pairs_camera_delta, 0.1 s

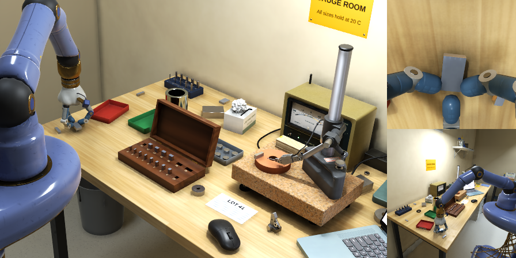R -405 -15 1919, -3 87 49, -98 7 -18, 16, tips 0 -19 132, 13 11 133, -10 5 129. Base. Camera 942, 3 -87 -48

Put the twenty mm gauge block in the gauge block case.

position x=+0 y=-2 z=-1 rotation rx=-0.1 ry=+0.0 rz=+0.0 grip=-15 thumb thumb_x=+0 thumb_y=+5 thumb_z=-3 index index_x=-4 index_y=-7 index_z=-3 middle middle_x=+0 middle_y=+0 middle_z=+0 | base forward=+0 left=+0 turn_left=+0.0
